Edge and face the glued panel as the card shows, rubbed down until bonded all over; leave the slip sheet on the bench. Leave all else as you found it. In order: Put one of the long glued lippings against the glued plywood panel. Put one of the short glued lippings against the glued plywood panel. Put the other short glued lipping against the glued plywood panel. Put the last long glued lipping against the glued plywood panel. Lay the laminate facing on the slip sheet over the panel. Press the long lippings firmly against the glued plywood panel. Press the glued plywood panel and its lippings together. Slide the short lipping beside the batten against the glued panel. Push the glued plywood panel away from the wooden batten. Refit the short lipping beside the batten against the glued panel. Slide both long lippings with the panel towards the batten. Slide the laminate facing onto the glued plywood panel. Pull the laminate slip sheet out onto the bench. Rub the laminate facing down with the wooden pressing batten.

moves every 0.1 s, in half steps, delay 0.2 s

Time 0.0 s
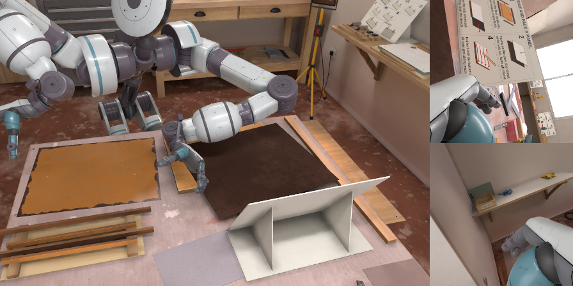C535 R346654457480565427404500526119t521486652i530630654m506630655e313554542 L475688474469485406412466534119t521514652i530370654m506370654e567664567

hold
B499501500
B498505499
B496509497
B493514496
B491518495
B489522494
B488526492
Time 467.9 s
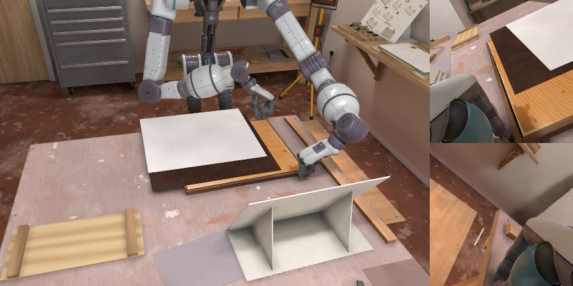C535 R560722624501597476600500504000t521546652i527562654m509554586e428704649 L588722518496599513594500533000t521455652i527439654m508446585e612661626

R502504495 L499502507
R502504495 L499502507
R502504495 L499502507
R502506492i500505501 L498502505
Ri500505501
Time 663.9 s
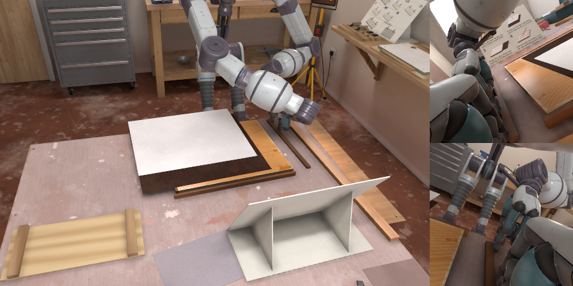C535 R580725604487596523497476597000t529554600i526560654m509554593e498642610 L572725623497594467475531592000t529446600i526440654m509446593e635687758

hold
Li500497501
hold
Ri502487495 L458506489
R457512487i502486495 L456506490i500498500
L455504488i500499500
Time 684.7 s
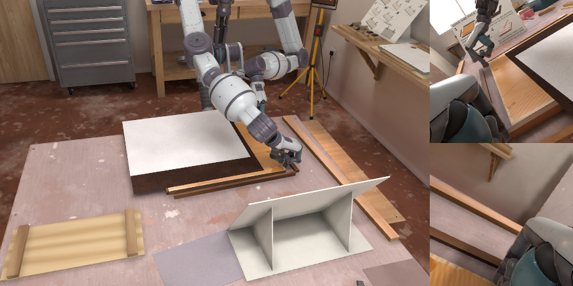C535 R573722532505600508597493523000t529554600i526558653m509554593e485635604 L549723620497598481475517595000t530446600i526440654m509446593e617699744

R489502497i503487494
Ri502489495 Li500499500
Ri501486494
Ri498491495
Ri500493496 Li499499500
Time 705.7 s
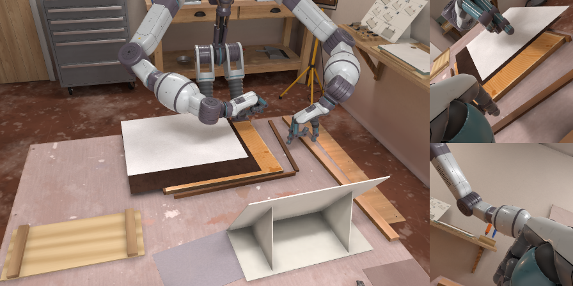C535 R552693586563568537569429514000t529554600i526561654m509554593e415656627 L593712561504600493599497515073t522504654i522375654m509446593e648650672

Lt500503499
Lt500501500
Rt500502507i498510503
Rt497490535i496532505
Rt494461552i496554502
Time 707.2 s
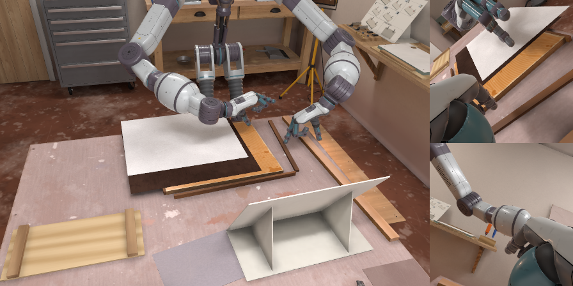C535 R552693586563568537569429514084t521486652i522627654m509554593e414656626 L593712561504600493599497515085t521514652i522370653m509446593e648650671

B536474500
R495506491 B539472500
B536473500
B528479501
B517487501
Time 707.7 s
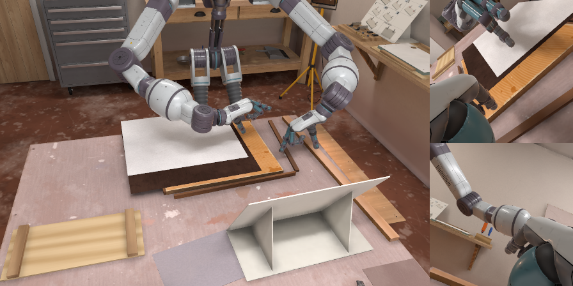C535 R543694566563568537569429513084t521486652i522627654m509554593e405656606 L584712541504600494599497515085t521514652i522370653m509446593e639650650

hold
hold
B500500500
Rt500506501i500499500 Lt500495501i500501500
R503502496t500509502i500496501 L497506495t500491501i500504501
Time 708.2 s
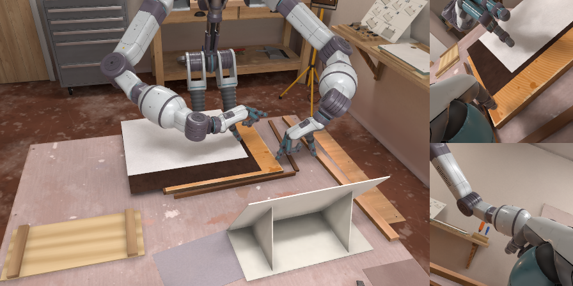C535 R541693560563568537569429514084t521486652i522627654m509554593e403656600 L582711535504600493599497515085t521514652i522370653m509446593e637650645

R511504499t500512501i500493501 L498508496t500489501i500507502
R530498509t500511501i500493500 L502510504t500489500i500509501
R544496515t500511500i500493499 L504514507t500490500i500510501
R551498518t500511500e527506490 L503518505t500489500i500510500
R550498514t500511500i499495499e526504489 L502520504t500490500i500510500
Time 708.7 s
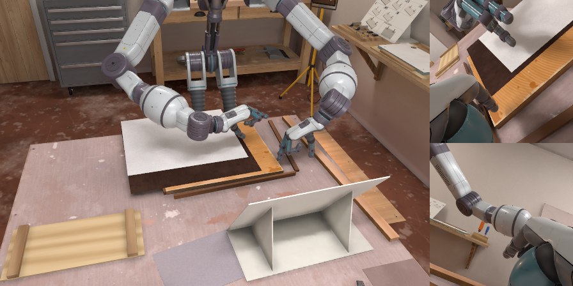C535 R545693561563568537569429514064t521500654i522615656m509554593e407658599 L582713535504600493599497515067t522500653i522380655m509446593e637651645

R540498511t500511500i499494500e521504493 L501516502t500490496i499511500
R527500508t500510500i500491500e514504497 L501512502t501489489i500511495
R514498504t500509500i500490500 Lt502489484i501511490
R504500503t500509500i500491500 Lt502493486i502510485
Rt500508500i500491500 Lt501494490i502509485
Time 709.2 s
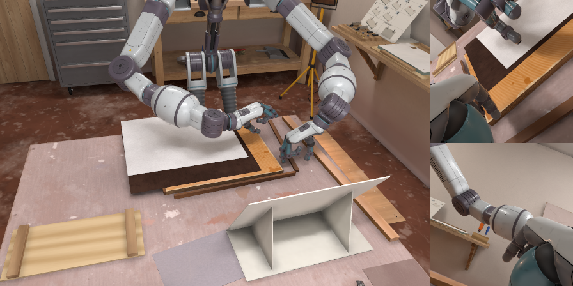C535 R555693564563568537569429514043t521516653i521604655m509554593e412658597 L582717535504600493599497515040t522483646i522398652m509446593e636652646

Rt500509500i501490500 Lt500493495i502509490
Rt500509500i501489500 Lt500493498i502509496
Rt500508500i501493500 Lt500492499
Rt500503500i501494500 Lt500494500i500505500
Ri500497499 Lt500495500i500504500
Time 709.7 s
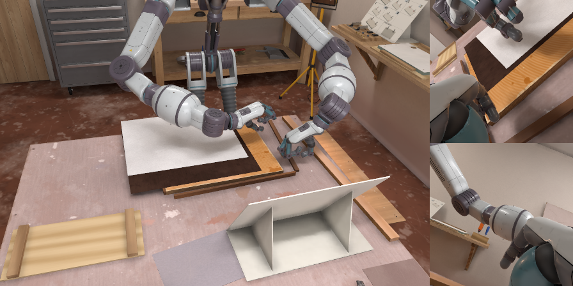C535 R556693564563568537569429514020t521530654i522588655m509554593e412659597 L582717535504600493599497515020t524470633i525415635m509446593e636652646

Rt501507498i501490498m500500498 Lt500499500
Rt500501500i500498500m500500499 Lt500499500
Rt500504499i500497500 Lt500502500
Rt499497501i499503501m500500501 L500502500
Rt500499500 L500506500i500499500
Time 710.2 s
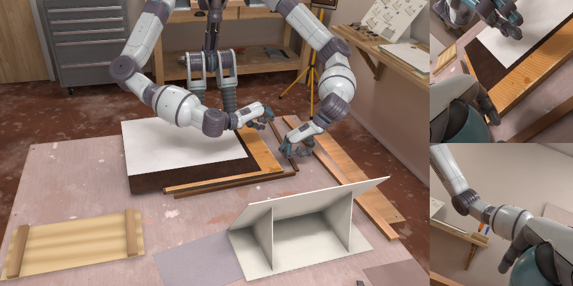C535 R555693564563568537569429514014t522534653i523582655m509554592e412659597 L582717535504600493599497515014t524466633i526418635m509446593e636652646

L500512500i500498500
L498516501
L498516501i500498500
L501518502
L501518502
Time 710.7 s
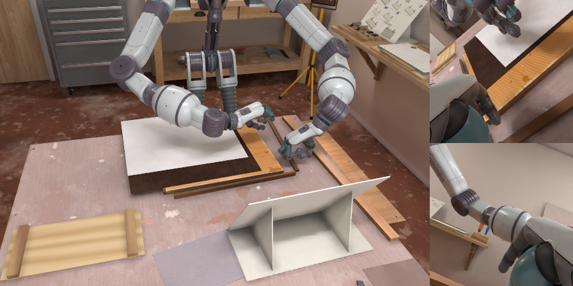C535 R555693564563568537569429514015t521533653i523583655m509554593e412659597 L582720535504600493599497515016t524468633i526417635m509446593e635653646

L501518502
L501514502
L501512502
L500506500
hold
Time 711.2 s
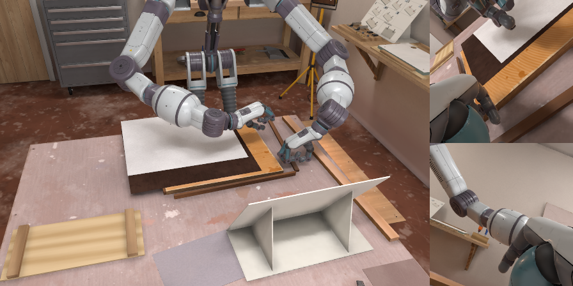C535 R555693564563568537569429514015t521533653i523583655m509554593e412659597 L582725536504600493599497515016t524468633i526416635m509446593e634655646

hold
hold
L500502500
L500504500
L500506500
L500508500499500503500
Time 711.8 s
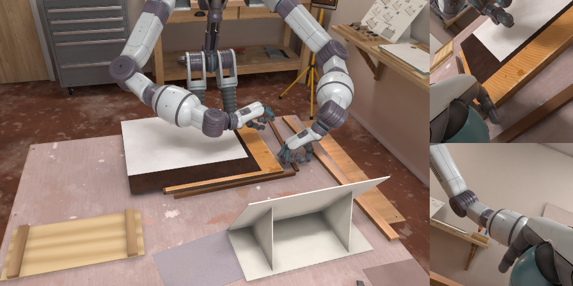C535 R555693564563568537569429514015t521533653i523583655m509554593e412659597 L582725536504600493599497515016t524468633i526416635m509446593e634655646

L500508500
L502508499
L502506499
L500506500
L500504500
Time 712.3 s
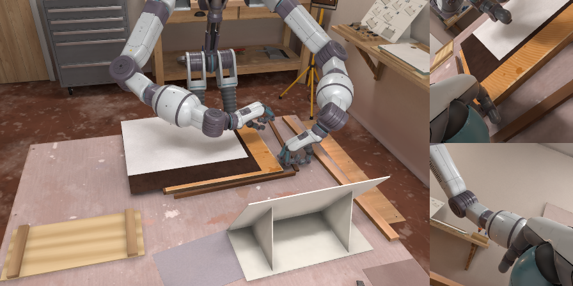C535 R556693564563568537569429514015t521533653i523583655m509554593e412659597 L582727536502600493599499515016t524468633i526416635m509446593e633656646

L500504500
L500504500
L498504501
L500504500
L500506500
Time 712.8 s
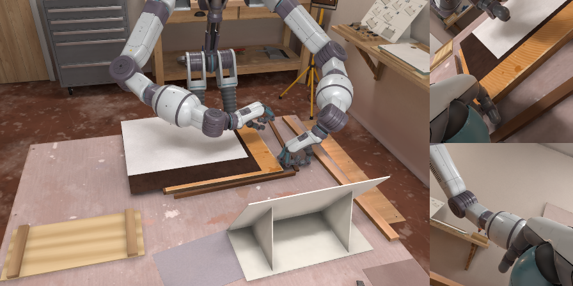C535 R555693564563568537569429514015t521533653i523583655m509554593e412659597 L582728536502600493599499515016t524468633i526416635m509446593e633657647

hold
hold
L500500500
hold
Li499500501
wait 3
L500502500501500502500t500496500i500503500
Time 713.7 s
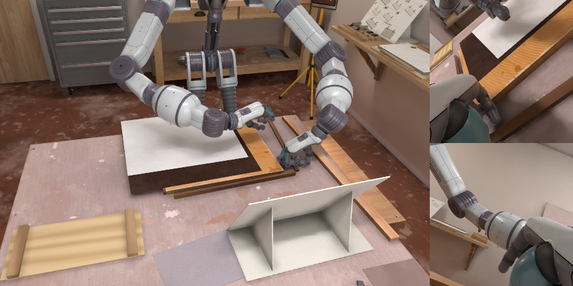C535 R555693564563568537569429514015t521533653i523583655m509554593e412659597 L582728536502600493599499515016t524468633i525416635m509446593e633657646

L500502500499500503500t500495500i500505500
hold
L502502499499500503500i500505500
Li500505500
Lt500499500i500505500
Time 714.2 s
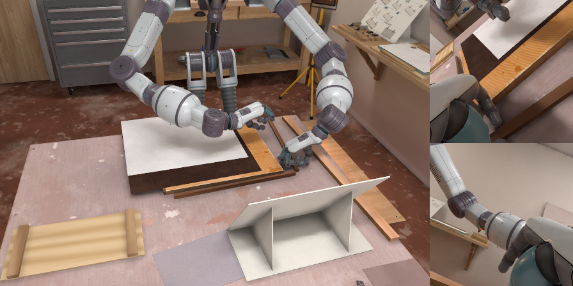C535 R555693564563568537569429514015t521533653i523583655m509554593e412659597 L582729536500600493599501515009t524463634i526421635m509446593e633657647

Lt500498500i500505500
Lt500497500i500505500
Lt500499500i500500501
Lt500499499i500501499m499500499
Lt501497498i501502498m500500496
hold
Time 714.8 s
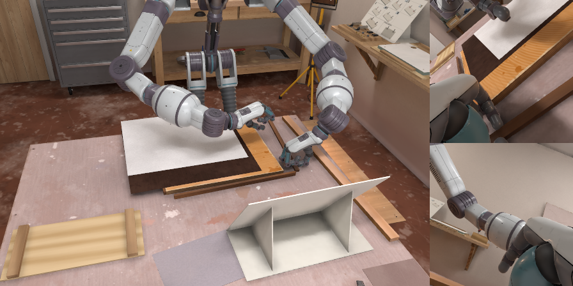C535 R555693564563568537569429514015t521533653i523583655m509554593e412659597 L582729536500600493599501515005t524462634i527427636m509446593e633657647

Lt501496499i501504499m500500496
Lm500500496
Lt500497499m500500496
Lm500500496
L500500500m500500496
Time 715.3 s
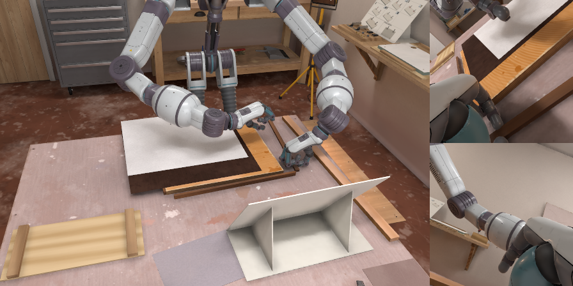C535 R555693564563568537569429514015t521533653i523583655m509554593e412659597 L582729536500600493599501515004t524461633i527427635m509446586e633657647

hold
Lm500499497
hold
hold
hold
L500498500
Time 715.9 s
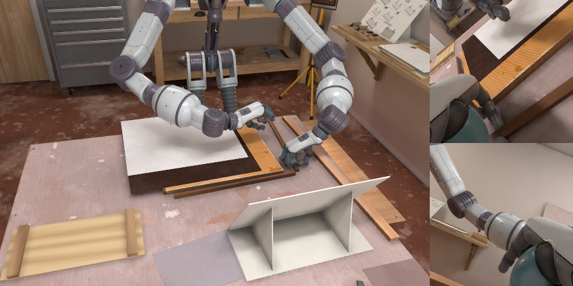C535 R555693564563568537569429514015t521533653i523583655m509554593e412659597 L582729536500600493599501515004t524461633i527428635m509445581e633657647

L500494500
L500494500
L500494500
L500494500
L500494500
L500494500
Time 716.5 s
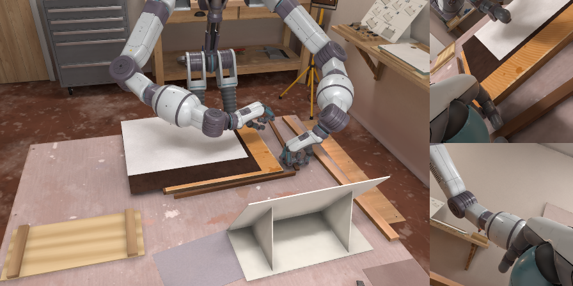C535 R555693564563568537569429514015t521533653i523583655m509554593e412659597 L582727536500600493599501515004t524461633i527428635m509445581e633657647

L500494500
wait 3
Lt501494498i501505498
Lt501491497i501508496
Lm500500499
Lt501490497i501509496
Lt501491496m500500498
hold
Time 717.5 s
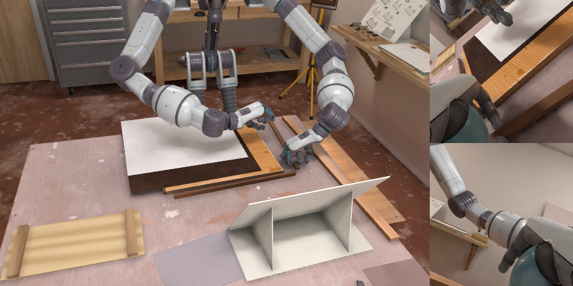C535 R555693564563568537569429514015t521533653i523583655m509554593e412659597 L582726536500600493599501515003t524460633i527428636m509445580e633657647

hold
L500496500
L501494502498500501500
R503502501 L501488502496500500500
R504504503 L502484504496500500500
R504504503 L502480504495500498500
R504504503 L499480503495500498500
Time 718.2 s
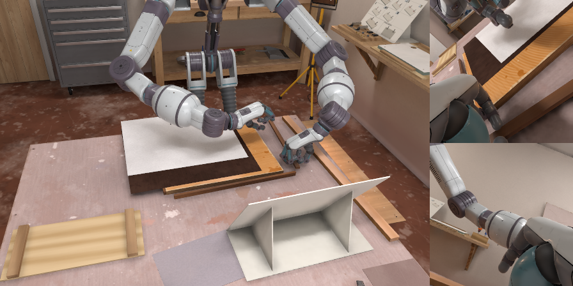C535 R556693564563568537569429514015t521533653i523583655m509554593e412659597 L582724536500600491599502515003t524460633i527428636m509445579e635656648

R505506504 L499480503494500501500
R506508503 L502480504494500501500
R506508503 L502480504495500498500
R507508505 L501480502495500498500
R508508507501502497500 L499480503493502499500
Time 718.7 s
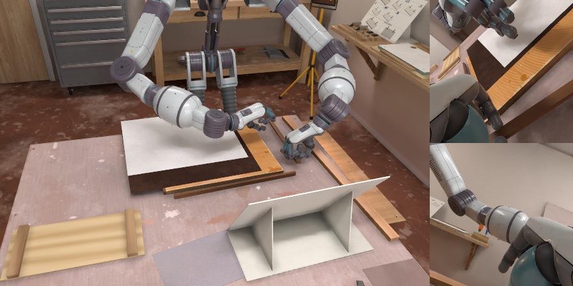C535 R557695565563568537569429514015t521533653i523583655m509554593e413660598 L583718537501599485599501515003t524460633i527428636m509445579e638655652

R510510506 L501482502493502499500
R509510504 L501480502496500500500
R509508504 L501480502496500500500
R507510505 L501484502494500506500
R507510505 L501488502494502510500
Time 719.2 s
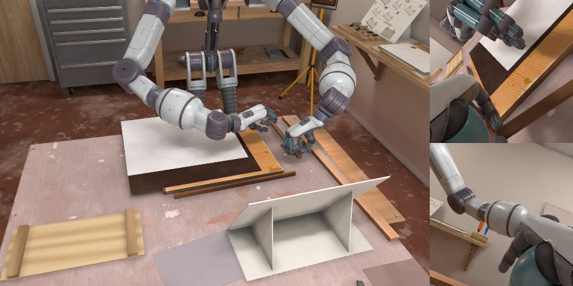C535 R559697566565567536568428513015t522533653i523583655m509554593e415662599 L583713537501598480599502515003t524460633i527428636m509445579e641654655

R507510505 L503494501496504514500
R508510507502500499500 L503498501497504520500
R508510507 L503500501496504522500
R509510504 L503500501496504522500
R509510504499502498500 L503500501498504522500e494512506
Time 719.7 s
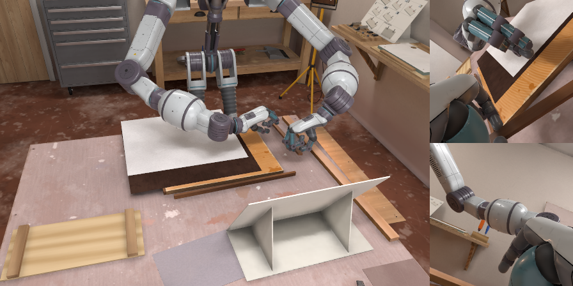C535 R562700568565567537568427512015t522533653i523583655m509554593e417664600 L583711537489596475598515512003t524460633i527428636m509445579e641657658

R508510507 L503502501496504522500
R507508505e504500500 L503502501496504522500
R509508504e506500499 L503502501496504522500
R509508504e507504501 L504500498496504522500
R507512505502500499500e506508503 L501504502498506522500
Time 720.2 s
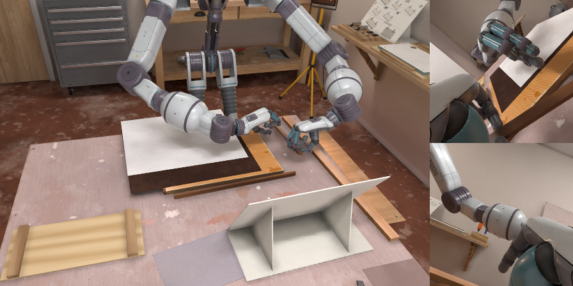C535 R564702569566566536567427512015t522533653i523583655m509554593e419666600 L583710537466590472593537507003t524460633i527428636m509445579e638662660

R506506503 L502500499497506520500
R506506503 L502500499497504520500
R505506504 L502502499496504522500
R504506503 L502504499496504522500
R503504501 L502502499498504522500
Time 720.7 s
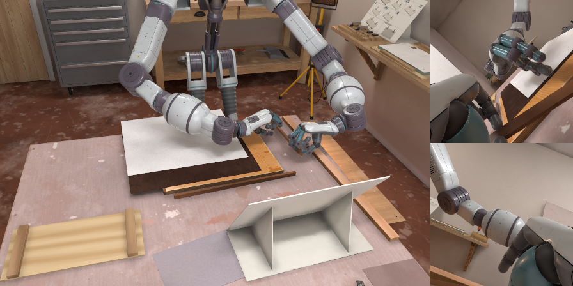C535 R566704571566566537567427511015t522533653i523583655m509554593e420667601 L582710537447580472583556501003t524460633i527428636m509445579e632667658

R503504501 L500502500499504519500
L502502499498502513500
R501502502 L500502500498502508500
R501500502
L500500500501500502500
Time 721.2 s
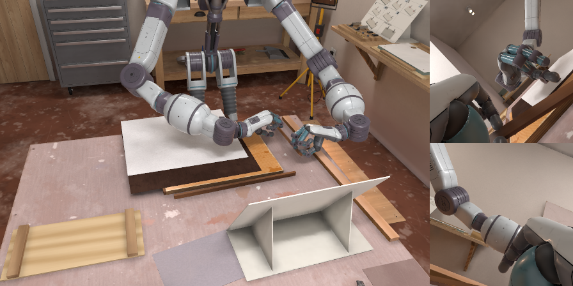C535 R567705571566566537567427511015t522533653i523583655m509554593e421668601 L582710537435570472574568497003t524460633i527428636m509445579e627669655

hold
hold
R504504503t500501500i500498500
R506506508t500505499i501494499m500500498
R511512512t500501500i500498500m499500500 Lt501491497i502510495
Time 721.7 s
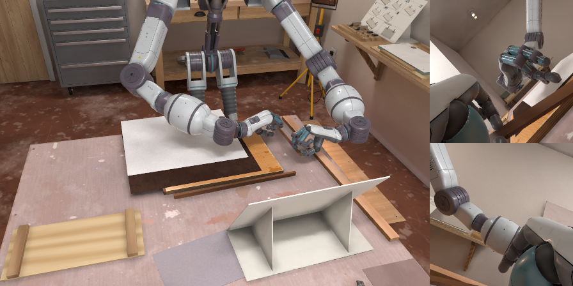C535 R567705571566566537567427511015t522533653i523583655m509554593e421668601 L582710537434570472573568497003t524460633i527428636m509445579e627669655

R515514515i500501500
R517516516m500500501
R517514516
R516514517
R514514513
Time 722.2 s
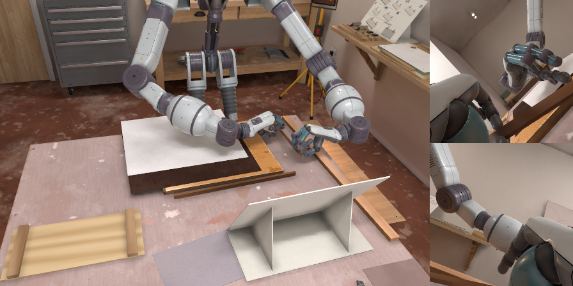C535 R570709575566566537567426511013t521535653i523582655m508554593e424671603 L582710537434570472573568497003t524460634i527428636m509445579e627669655

R513512507e507504501
R510510502e508502498
R509508500e509502500
R510508502e510502502
R510510502e510504502
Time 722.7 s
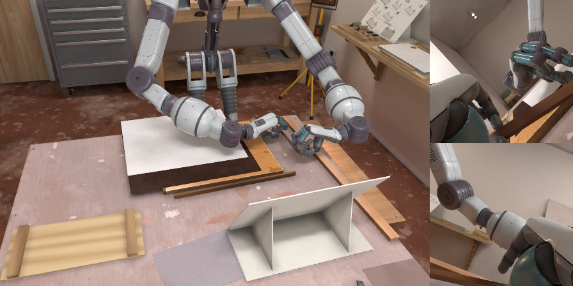C535 R574712577566566537567426511013t521534653i523582655m509554593e427672603 L582710537434570472573568497003t524460634i527428636m509445579e627669655

R509510500e510504502
R509508500e510504502
R509506500e510502502
R507508501e507502501
R504506500e504502500
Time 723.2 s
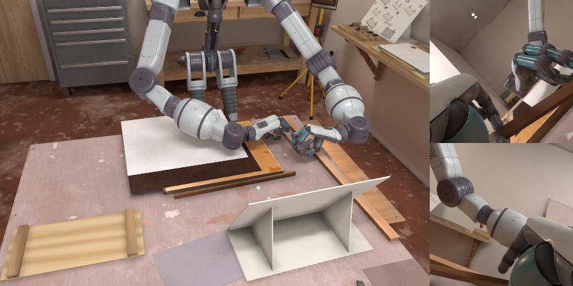C535 R576714577566566537567426511013t521534653i523582655m509554593e430673604 L582710537434570472573568497003t524460634i527428636m509445579e627669655

R502502499e500502500
Re498500501
hold
hold
Rt500501500i500498500
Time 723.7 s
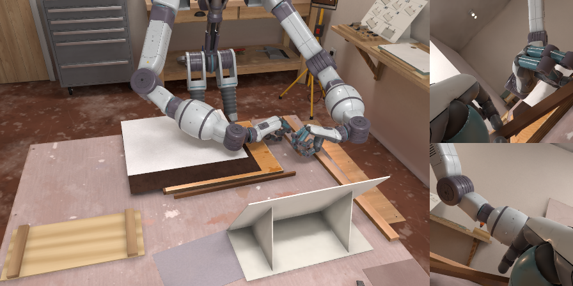C535 R577715577566566537567426511013t521534653i523582655m509554593e431674604 L582710537434570472573568497003t524460634i527428636m509445579e627669655

Rt500505500i500495500
R501500497
Ri501495500
Rt500503500i501495500
Rt500503500i501495500
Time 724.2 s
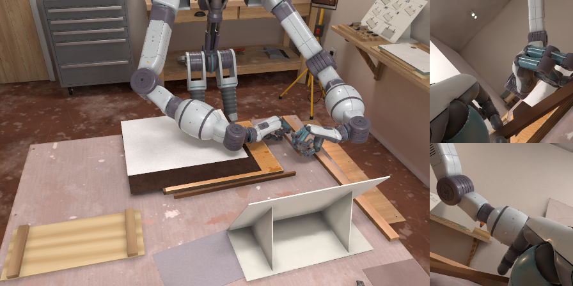C535 R577715577566566537567427511007t522539653i523578655m509554593e431674604 L582710537434570472573568497003t524460634i527428636m509445579e627669655

Rt500503500i501495500
Rt499504500i500495500
Ri500495500
Rt500504500i499500500
Rt500504500i500501499
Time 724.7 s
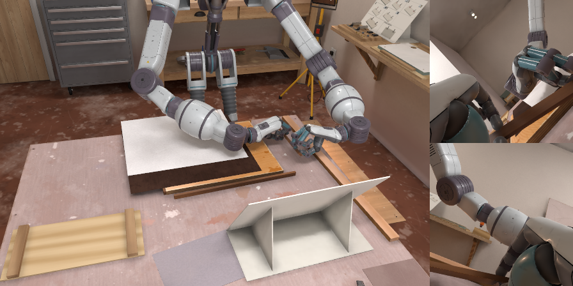C535 R577715577566566537567426511000t521543653i524571656m509554593e431674604 L582710537434570472573568497003t524460634i527428636m509445579e627669655

Rt501502499i501494498
Rt501505498i502489497m500500497
Rt501509497i502484496m500499496
Rt501510497i502486496
Rt501511497m500500496
